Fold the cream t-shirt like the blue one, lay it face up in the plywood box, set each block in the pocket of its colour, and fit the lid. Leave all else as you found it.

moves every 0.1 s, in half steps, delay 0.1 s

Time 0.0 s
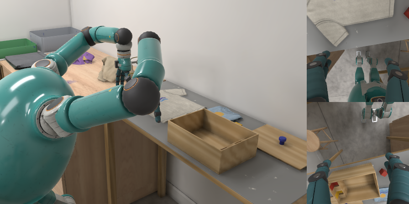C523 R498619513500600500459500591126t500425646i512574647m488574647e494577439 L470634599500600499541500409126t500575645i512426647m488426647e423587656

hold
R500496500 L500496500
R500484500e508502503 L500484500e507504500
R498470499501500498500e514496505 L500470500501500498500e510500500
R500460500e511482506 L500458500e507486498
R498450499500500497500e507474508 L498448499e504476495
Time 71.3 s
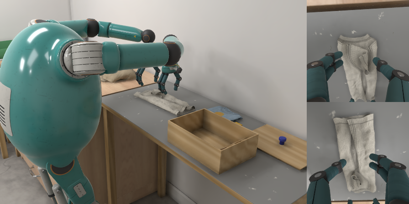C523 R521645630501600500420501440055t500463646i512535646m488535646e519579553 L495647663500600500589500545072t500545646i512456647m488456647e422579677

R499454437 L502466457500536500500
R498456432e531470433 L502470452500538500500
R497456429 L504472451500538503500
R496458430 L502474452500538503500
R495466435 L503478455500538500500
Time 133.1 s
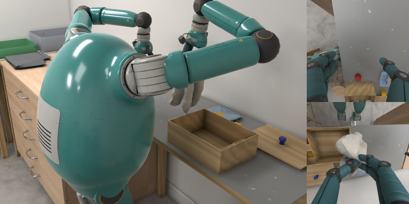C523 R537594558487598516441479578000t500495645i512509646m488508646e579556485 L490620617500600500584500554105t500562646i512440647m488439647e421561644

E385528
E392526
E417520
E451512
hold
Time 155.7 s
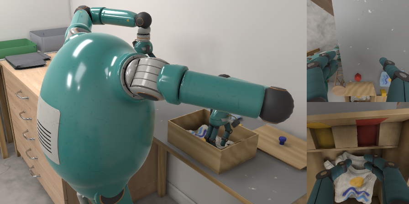C523 R561658516501600500420500440028t500477646i512522647m488522647e578585444 L490620617500600500584500554105t500562646i512440647m488439647e421561644

R500524500
R500520500
R500518500
R500514500
R500510500
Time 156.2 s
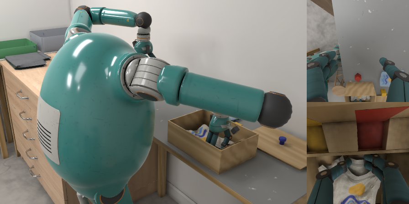C523 R561663516501600500420501440028t500477646i512522647m488522646e578587444 L490620617500600500584500554105t500562646i512440647m488439647e421561644

R500506500
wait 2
R502504502t500505500i500495500m500497501
R504504502
R506504504t500505500i500495500
R506504504t500505500i500495500m500496501
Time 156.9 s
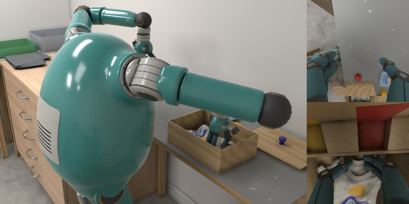C523 R562663516500600500420500440023t500480646i512519647m488521646e578588444 L490620617500600500584500554105t500562646i512440647m488439647e421561644

R506504504t500505500i500495500m500496501
R506504504t500505500i500495500m500496500
R506506504t500505500i500495500m500496500
R506506504t500505500i500495500m500496500
R506504504t500505500i500495500
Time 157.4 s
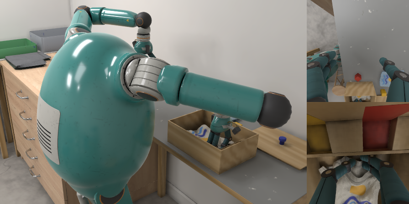C523 R563663517500600500420500440011t500487646i512513647m488516646e578588445 L490620617500600500584500554105t500562646i512440647m488439647e421561644

R506504504t500505500i500495500m500497501
Rt500505500i500495500m500497501
Rt500505500i500494500m500497501
Rt500505500i500494500m500497501
Rt500505500i500494500m500497501
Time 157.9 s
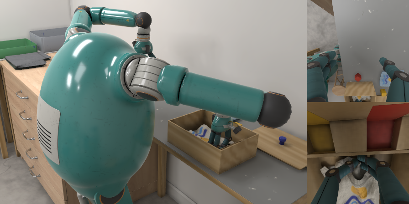C523 R564663518500600500420500440000t500494646i512505647m488511646e578588446 L490620617500600500584500554105t500562646i512440647m488439647e421561644

Rm500496500
Rm500496501
Rt500508496i500492496m500496499
Rt500521488i500482491m500487494
Rt500531478i500474484m500478488
Rt500533476i500473483m500476487
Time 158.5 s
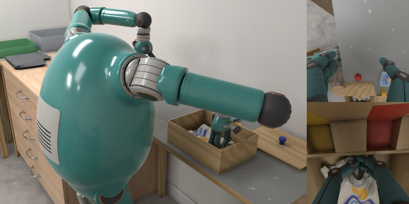C523 R564663518500600500420500440000t500496646i512502648m488509646e578588446 L490620617500600500584500554105t500562646i512440647m488439647e421561644

hold
Rt500530478
Ri500480487
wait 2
R500496500
R500488500
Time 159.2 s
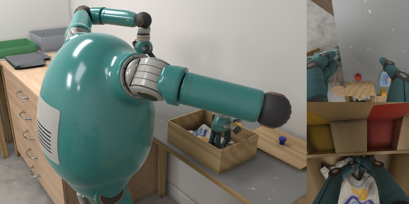C523 R564663518500600500420500440000t500500644i512495644m488509645e578588446 L490620617500600500584500554105t500562646i512440647m488439647e421561644

R500482502
R498476502
R498476502
R498476502
R500478504
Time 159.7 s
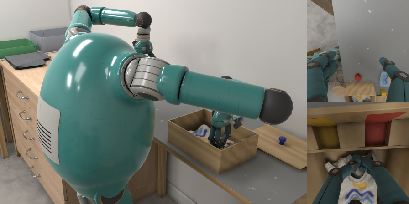C523 R564658518501600500420501440000t500500644i512495644m488509645e578585446 L490620617500600500584500554105t500562646i512440647m488439647e421561644

R500482504
R502488504
R504494504
R510496507
R515498513
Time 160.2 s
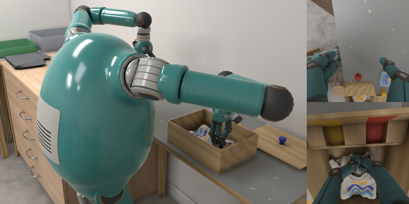C523 R565654520501600500420501440000t500500644i512495644m488509645e579583447 L490620617500600500584500554105t500562646i512440647m488439647e421561644

R517498515
R517498515
R513498509
R506502504
R504506502
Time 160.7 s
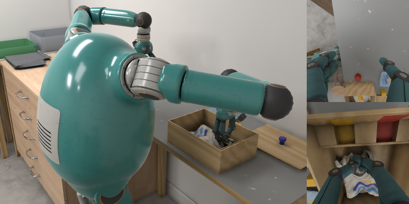C523 R568654523501600500420501440000t500500644i512495644m488509645e579584449 L490620617500600500584500554105t500562646i512440647m488439647e421561644

R502512500
R500516498
R500518498
R500520498
R500520496
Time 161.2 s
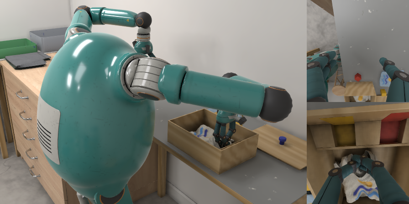C523 R569657522501600500420501440000t500500644i512495644m488509645e579585449 L490620617500600500584500554105t500562646i512440647m488439647e421561644

R500520496
R498518498
R498512500
R500504500
hold
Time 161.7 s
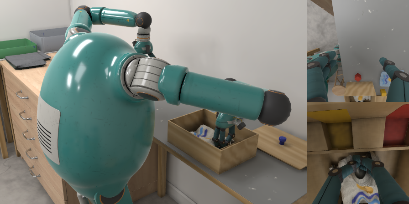C523 R568662522501600500420501440000t500500644i512495644m488509645e579588449 L490620617500600500584500554105t500562646i512440647m488439647e421561644

hold
R500502500
R502504500
R500504500
hold
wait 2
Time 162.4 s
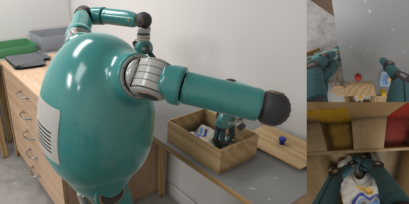C523 R568662522501600500420501440000t500500644i512495644m488509645e579588449 L490620617500600500584500554105t500562646i512440647m488439647e421561644

hold
Rt500522484i500487491m500482491
Rt500500496i500508499m500499498
Rt500477501i500524502m500515501
Rt500477501i500530502m500520501
Rt500470503m500521502
Rt500483501i500517501m500511501
Rt500492500m500504500
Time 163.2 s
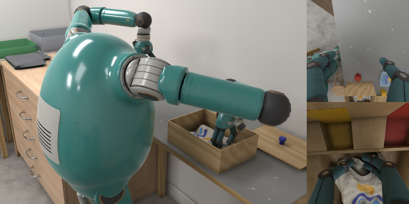C523 R568662522501600500420501440033t500475645i512523646m488527646e579588449 L490620617500600500584500554105t500562646i512440647m488439647e421561644

Rt500499500i500503500m500501500
hold
Ri500499500m500499500
Rt500505499i500496499m500496499
Rt500508498i500494499m500494499
hold
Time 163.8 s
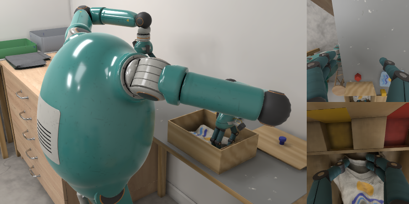C523 R568662522501600500420501440036t500473645i512526646m488526646e579588449 L490620617500600500584500554105t500562646i512440647m488439647e421561644

Rt500503500i500497500m500497500
Rt500500501
hold
Rt500499501i500500501m500500501
R500494500
R500488498
R498482498
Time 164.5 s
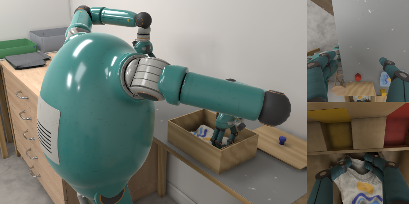C523 R568662522501600500420501440029t500477645i512522646m488523646e579588449 L490620617500600500584500554105t500562646i512440647m488439647e421561644

R498478500i500499500m500499500
R496472500t500495500i500506500m500505500
R496470500
R498466500
R496460500
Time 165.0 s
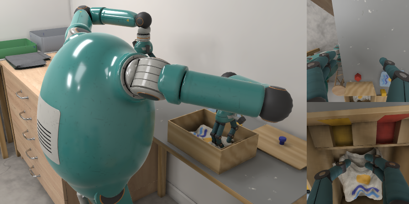C523 R568655522501600500420501440035t500473645i512525646m488525646e579584448 L490620617500600500584500554105t500562646i512440647m488439647e421561644

R496454500
R496450500
R496446502e504466504
R494450504e502468506
R494456506500510500500
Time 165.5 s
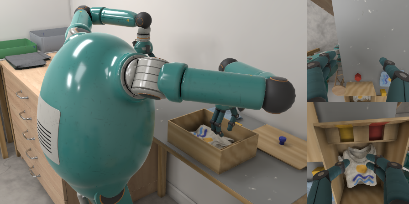C523 R567641522501600500420501440039t500472645i512528646m488528646e580576448 L490620617500600500584500554105t500562646i512440647m488439647e421561644

R494460506500520500500
R494468506500526502500
R495468510500528500500
R493468512500528500500
R491470515500526500500
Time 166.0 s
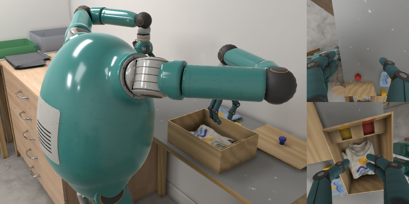C523 R565630524501600500409501458039t500472645i512528646m488528646e580572451 L490620617500600500584500554105t500562646i512440647m488439647e421561644

R489472517500526500500
R489476517500526500500
R489478517500524500500
R489480519500524500500
R491484519502522500500
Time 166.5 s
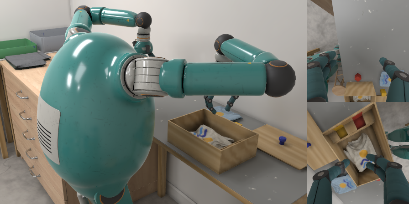C523 R562624528500600500402500480039t500472645i512528646m488528646e581570456 L490620617500600500584500554105t500562646i512440647m488439647e421561644

R491488519502522500500
R491492517500520500500
R491494517500518500500
R491496517500516500500
R493498514500512500500
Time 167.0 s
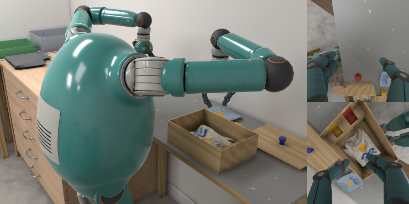C523 R559620534501600500400500501039t500472645i512528646m488528646e582569463 L490620617500600500584500554105t500562646i512440647m488439647e421561644

R496500508500508500500
R498500502
hold
hold
R496504504500494500500t500496500i500504500m500504500
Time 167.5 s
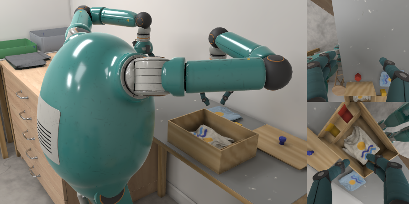C523 R558620535500600500400500506039t500472645i512528646m488528646e582569464 L490620617500600500584500554105t500562646i512440647m488439647e421561644

R491510511500488500500t500488500i500512500m500512500
R487514513500484500500
R485514513500484500500
R485516515500482500500
R485518517500480500500
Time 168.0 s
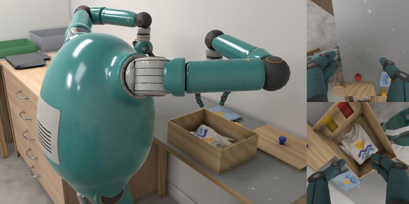C523 R555624539501600500400501492062t500460645i512539646m488539646e583571469 L490620617500600500584500554105t500562646i512440647m488439647e421561644

R483518517500478500500
R481520517500478500500
R483522515500476500500
R485524515500476502500
R485526515500476502500
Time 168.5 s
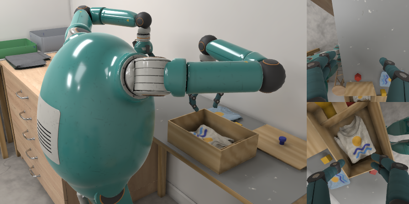C523 R550629543500600500404500472063t500460645i512540646m488539646e582575474 L490620617500600500584500554105t500562646i512440647m488439647e421561644

R485526515500474500500
R487528513500472500500
R491528511500474500500
R492530506500474500500
R494530504500474500500
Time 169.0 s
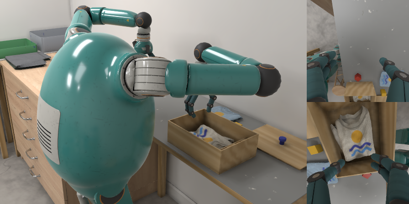C523 R547637546500600500414500449063t500460645i512540646m488539646e582580479 L490620617500600500584500554105t500562646i512440647m488439647e421561644

R496530502500482500500e500510504
R498530502
R500530502
R500532500500500500500
R498532500
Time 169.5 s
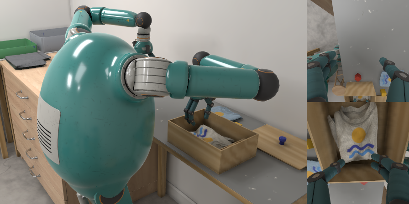C523 R546645547500600500420500440063t500460645i512540646m488539646e582584480 L490620617500600500584500554105t500562646i512440647m488439647e421561644

R498530500
R500530500
R500530502
R500530502
R500528500
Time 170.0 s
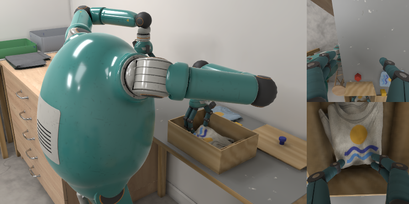C523 R546655547500600500420500440063t500460645i512540646m488539646e581590480 L490620617500600500584500554105t500562646i512440647m488439647e421561644

R500524498
R500522500
R500522500
R500518500
R500510500
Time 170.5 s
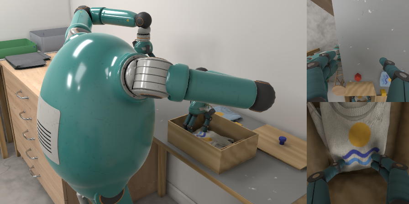C523 R546660547500600500420500440063t500460645i512540646m488539646e580592480 L490620617500600500584500554105t500562646i512440647m488439647e421561644

hold
hold
R500492500
R500482498
R502476498
R502472498
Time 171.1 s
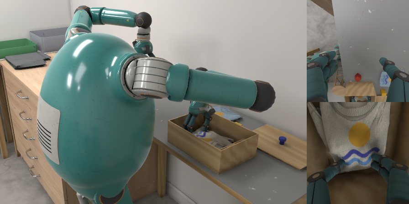C523 R546659547500600500420500440063t500460645i512540646m488539646e580592480 L490620617500600500584500554105t500562646i512440647m488439647e421561644

R500470498
R500470500
R502470500
R500468498
R500468500
